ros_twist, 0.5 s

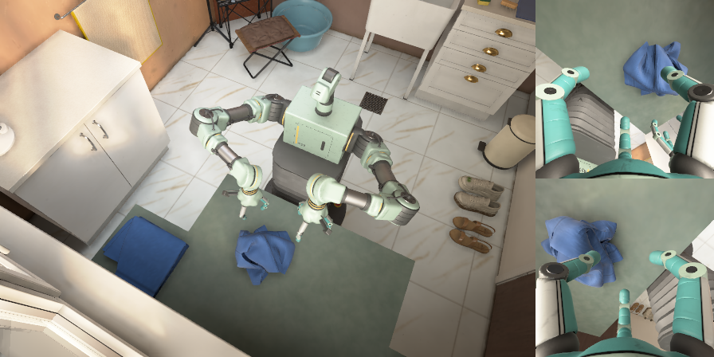R 475 -97 975, 5 0 -100, -100 1 -5, 78, tips 0 -47 147, 41 24 147, -41 23 147. L 474 146 1061, 16 0 -99, 97 -17 16, 110, tips 0 63 147, 54 -31 147, -55 -31 147. Base. Camera 932 217 2183, -44 -23 -87, -46 89 0

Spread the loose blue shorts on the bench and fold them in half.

right_twist: {linear: {x: 0.002, y: 0.045, z: -0.093}, angular: {x: 0.01, y: 0.06, z: -0.19}}
right_gripper: {position: 0.059}
right_thumb: {thumb_x: 0.000, thumb_y: 0.014, thumb_z: 0.000}
right_index: {index_x: -0.013, index_y: -0.009, index_z: 0.000}
right_middle: {middle_x: 0.014, middle_y: -0.008, middle_z: 0.000}
left_twist: {linear: {x: 0.000, y: 0.000, z: 0.000}, angular: {x: 0.00, y: 0.00, z: 0.00}}
left_gripper: {position: 0.110}
left_thumb: {thumb_x: 0.000, thumb_y: 0.000, thumb_z: 0.000}
left_index: {index_x: 0.000, index_y: 0.000, index_z: 0.000}
left_middle: {middle_x: 0.000, middle_y: 0.000, middle_z: 0.000}
cmd_vel: {linear: {x: 0.000, y: 0.000}, angular: {z: 0.000}}
